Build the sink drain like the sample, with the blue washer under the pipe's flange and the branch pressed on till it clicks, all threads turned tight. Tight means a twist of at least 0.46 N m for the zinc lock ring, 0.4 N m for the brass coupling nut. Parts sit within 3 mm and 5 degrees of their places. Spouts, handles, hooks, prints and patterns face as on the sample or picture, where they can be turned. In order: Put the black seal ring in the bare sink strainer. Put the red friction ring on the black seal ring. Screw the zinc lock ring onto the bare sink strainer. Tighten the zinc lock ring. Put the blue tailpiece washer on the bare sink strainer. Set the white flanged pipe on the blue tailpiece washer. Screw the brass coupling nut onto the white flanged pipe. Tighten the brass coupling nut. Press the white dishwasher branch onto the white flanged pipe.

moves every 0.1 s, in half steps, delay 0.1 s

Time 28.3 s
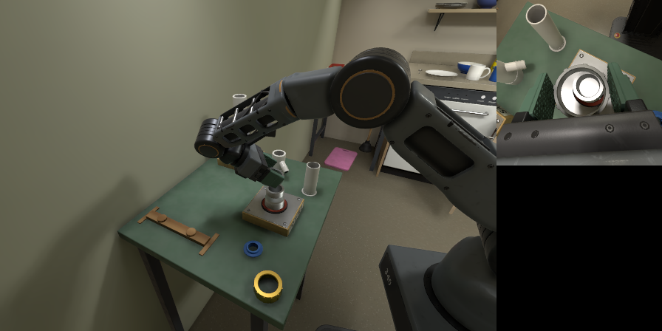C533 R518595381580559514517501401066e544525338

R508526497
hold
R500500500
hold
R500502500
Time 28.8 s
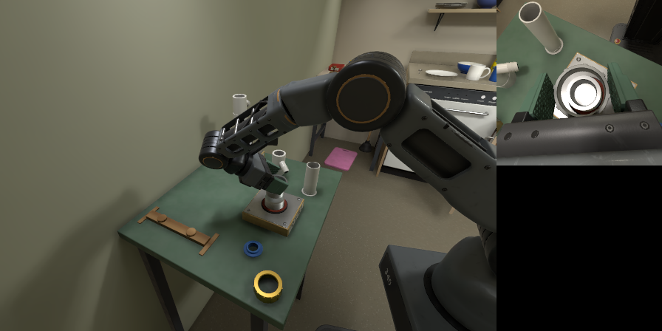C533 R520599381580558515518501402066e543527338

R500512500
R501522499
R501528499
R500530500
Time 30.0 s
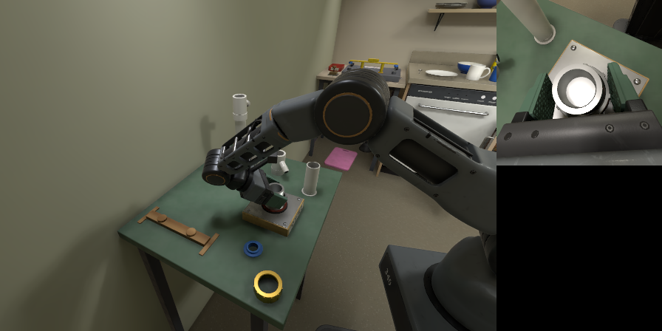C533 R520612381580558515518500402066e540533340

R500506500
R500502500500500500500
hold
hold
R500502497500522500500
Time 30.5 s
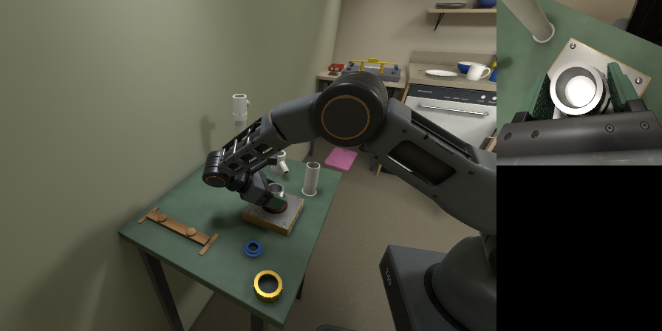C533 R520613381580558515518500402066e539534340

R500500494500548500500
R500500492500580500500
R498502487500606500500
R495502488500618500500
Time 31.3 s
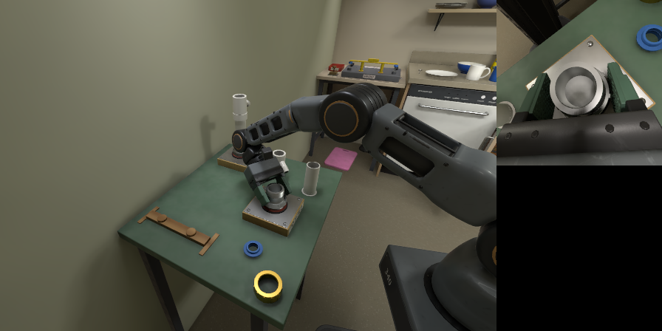C533 R518613377534558426409500458066e549543359

R487502499500614500500
R490502502500594500500
R493502502500566500500
R496500502500534500500
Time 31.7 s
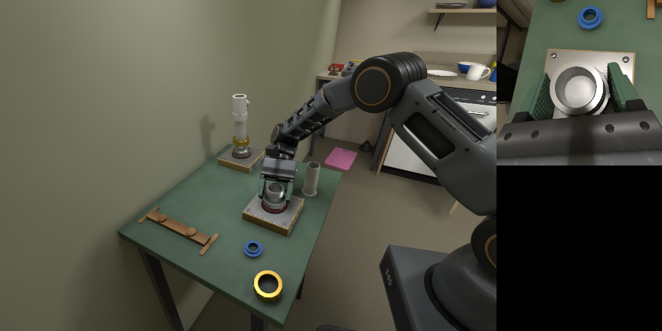C533 R516613377474558422405499531066e563530362

hold
R500500500
hold
R500502500501500499517
hold
R500502500503498497500
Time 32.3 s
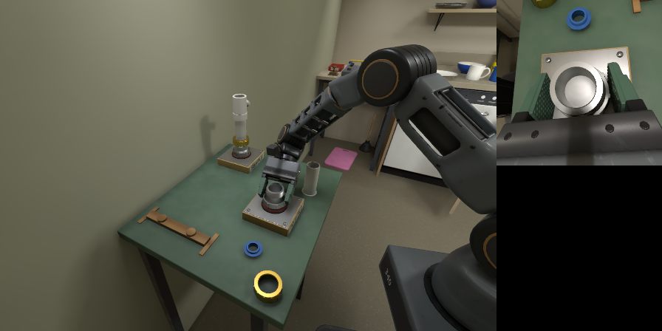C533 R516613377467558425408499540066e565527362

R500502500503496497500
R501500499506490497500
R507500498514460496500
R511502499525428496500
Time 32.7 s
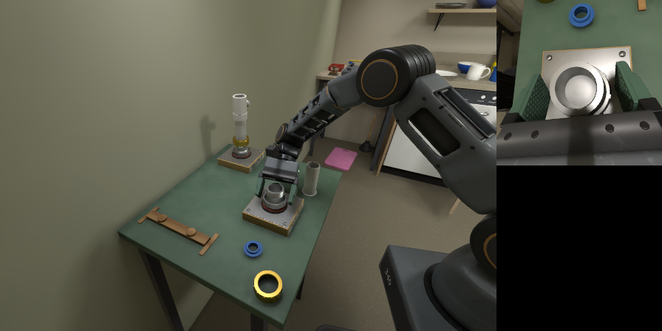C533 R516613377474561425406500533083e564527361

R513504501531410498500
R514502502534402504500
R512500505533398511500
R507500507530398514500
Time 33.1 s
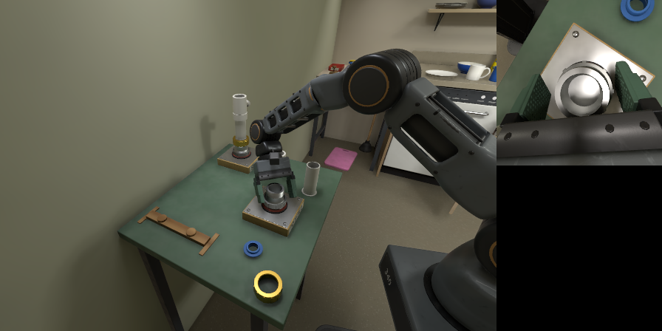C533 R519613378520578441406499467083e557528356

R506500508528398520500
R503500508523398526500
R499502507514398529500
R496504507510400531500
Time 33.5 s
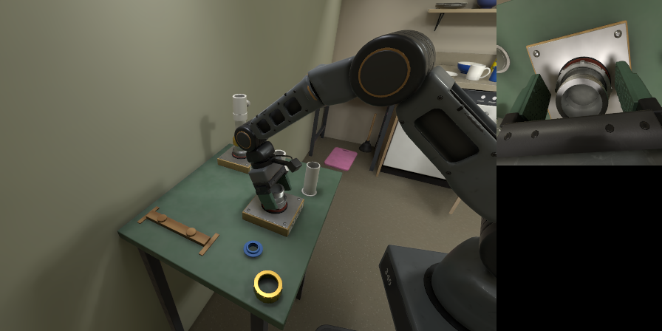C533 R520614379536591481455499411083e554520346

R495504506504398531500
R493502502499398531500
R492504503493398529500
R492506503487398526500
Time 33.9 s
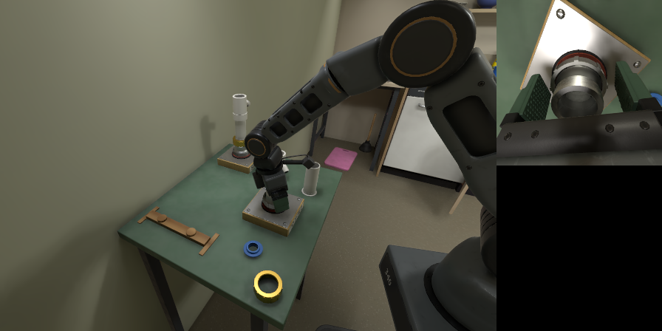C533 R518615380518598505530499405083e559512338

R494506500485396519500
R496504499485394514500
R497502497488394508500
R499502499490394505500
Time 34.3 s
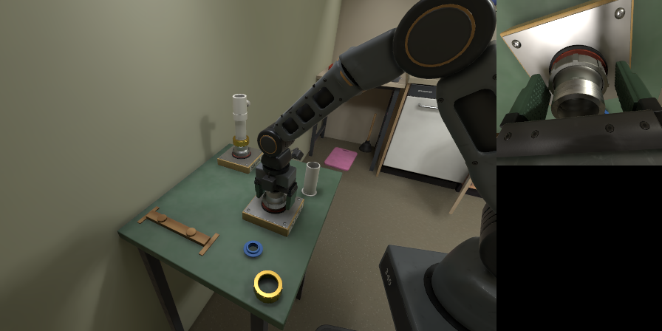C533 R517616380502600502589499454083e563509338

R499502499496392502500
R500502500497394500479
R500502500499402499500
R500500500500416500500
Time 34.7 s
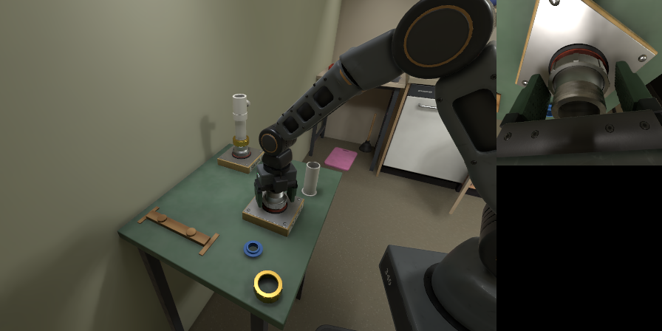C533 R517616380500600500595500530083e563509339

R500500500500450500500
hold
R500500500500498500500
hold
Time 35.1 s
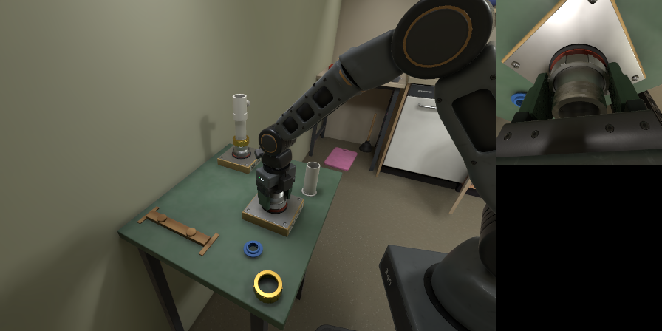C533 R517616380501600500582500558066e563509339

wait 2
R500500500500524500500
R500500500500550500500
R500500500500578500500
R500500500500600500500
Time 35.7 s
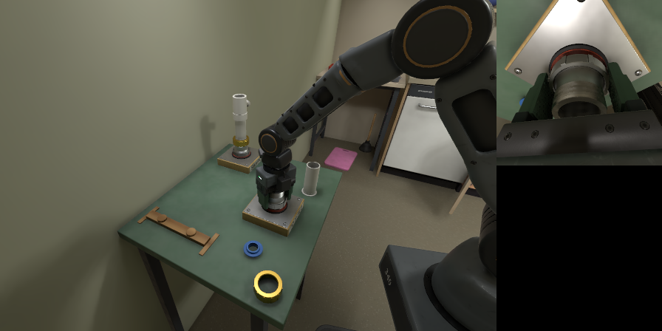C533 R517616380500600500591500542066e563509339

R500500500500610500500
R500500500501610499500
R501500501501612499500
R501500501501612499500
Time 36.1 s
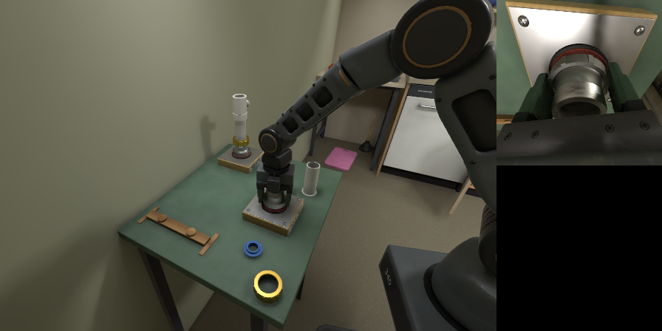C533 R517616380500600499594500467066e563509339

R503500500501610499500
R503500500501612499500
R503500500501614499500
R503500500501612499500
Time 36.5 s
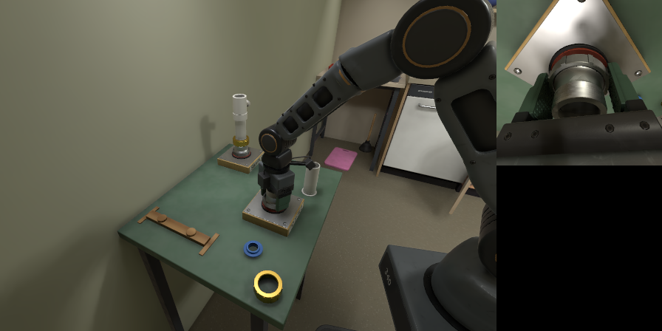C533 R517616380499600499538500408066e563509339

R503500500501612499500
R503500500501612499500
R501500499500610497500
R503500497500610497500
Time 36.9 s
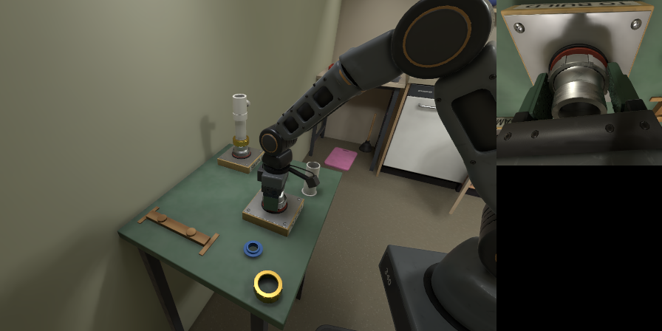C533 R517616380499600500457499410066e563509339

R503500497500612497500
R503500497500614497500
R503500497500612497500
R503500497500612497500
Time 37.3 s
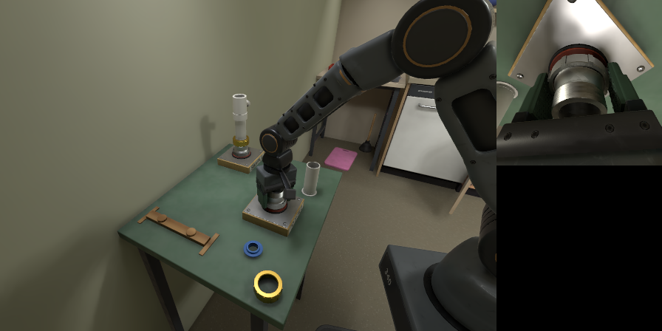C533 R517617380499600500404499471066e563509339

R501500499500612497500
R501500499500612497500
R501500499500612497500
R500500497500612497500
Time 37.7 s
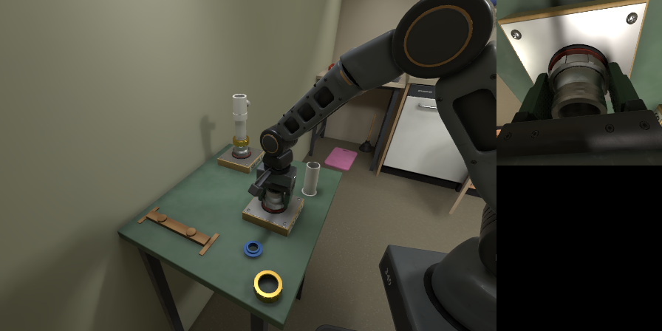C533 R517617380499600501414499552066e563509339

R500500497499612499500
R500500497499610499500
R500500497499612499500
R500500497499608499513
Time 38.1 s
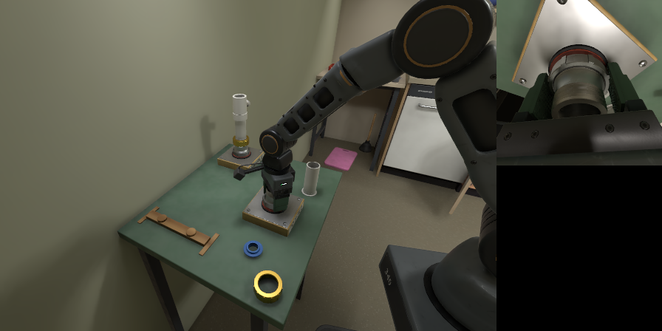C533 R517617380500600501481499598066e563509339

R499500499499588499500
R500500500499560499500
R500500500499512501500
R500500500499464501500
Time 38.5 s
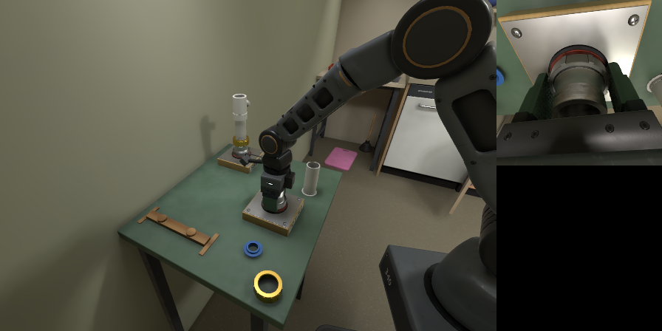C533 R517617380500600501544499590070e563509339

R500500500499424499500
R500500500499400499500
R500500500500390500500
R500500500499388501500
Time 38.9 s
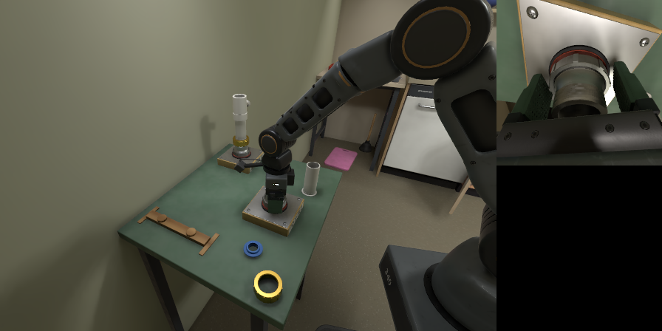C533 R517617380500600500497500600079e563509339

R500500500499388501500
R500500500500390500500
R500500500500390500500
R500500500500388500500
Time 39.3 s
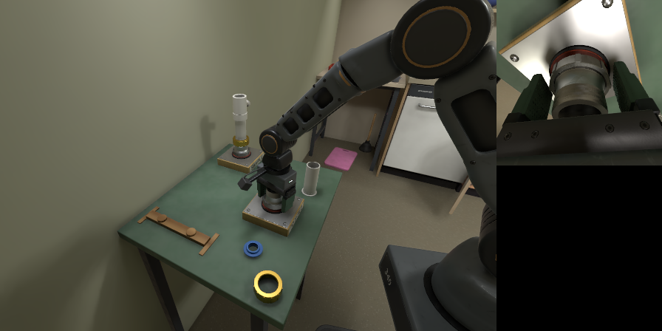C533 R517617380500600500424500565079e563509339

R500500500500388500500
R500500500500388500500
R500500500499388499500
R500500500499388499500
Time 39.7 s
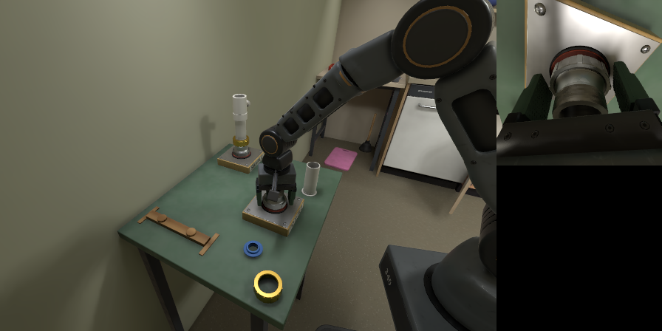C533 R517617380500600501401500487079e563509339

R500500500499388501500
R500500500499388501500
R500500500500388500500
R500500500500388500500
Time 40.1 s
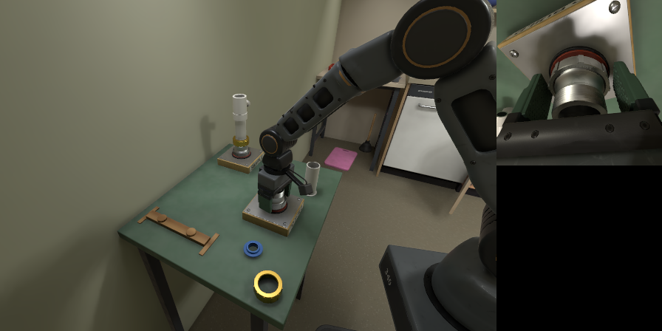C533 R517617380500600500443500418079e563509339

R500500500500390500500
R500498500500390500500
R500498500500388500500
R500500500500388500500
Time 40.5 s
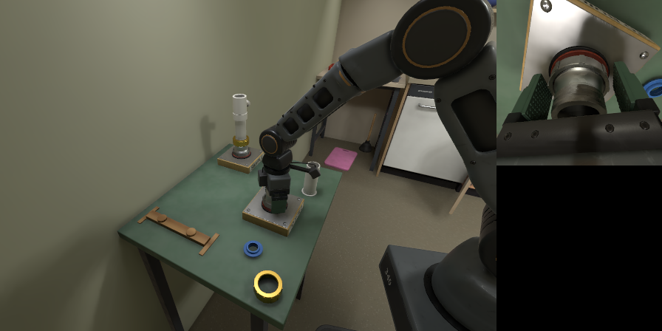C533 R517617380500600500522500402079e563509339

R500500500499388499500
R500500500499388499500
R500500500499388501500
R500500500499388501500
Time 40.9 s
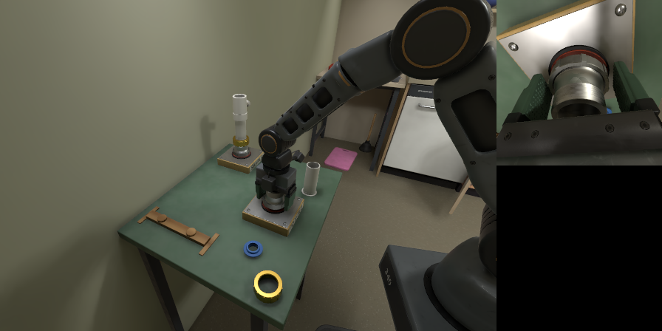C533 R517617380501600500587499451079e563509339

R500500500500388500500
R500500500500392500483
R501500499500412500500
R500500500500436500500
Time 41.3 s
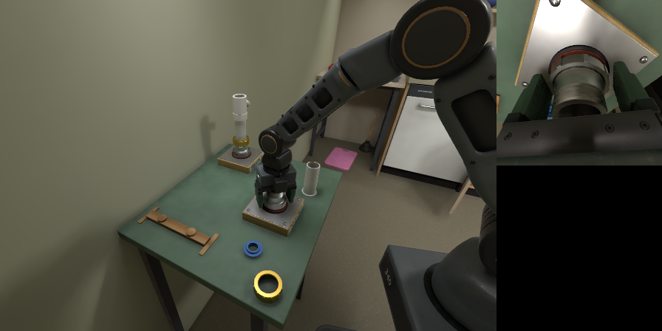C533 R517617380500600500595500531079e563509339

R500500500500466500500
hold
hold
hold
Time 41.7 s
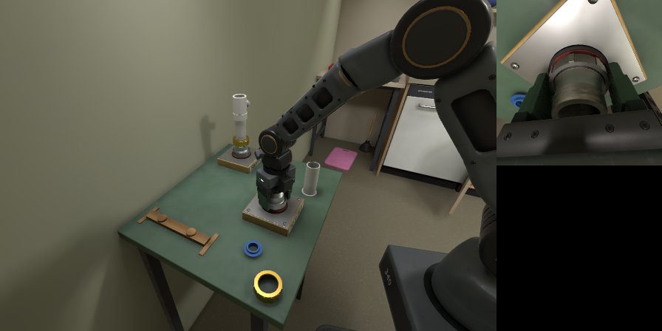C533 R517617380500600500582499558066e563509339

R500500500
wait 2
R500500500500522500500
R500500500500550500500
R500500500500580500500
R500500500500600500500
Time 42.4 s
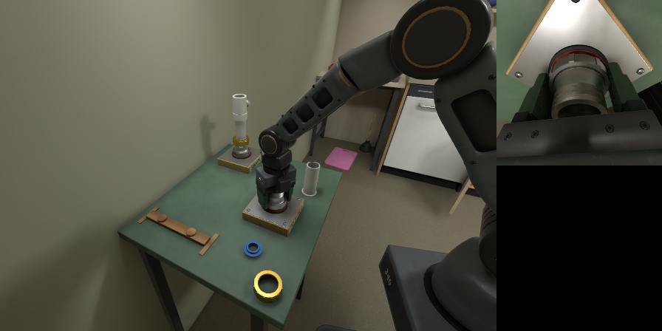C533 R517617380500600500593500536066e563509339

R500500500500610500500
R500500500500612500500
R501500501500610500500
R501500501501612499500
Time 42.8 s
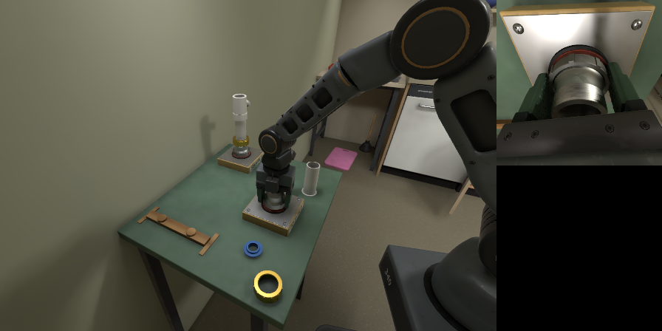C533 R517617380500600500590500457066e563509339

R503500500501612499500
R503500500501612499500
R503500500501612499500
R503500500501612499500
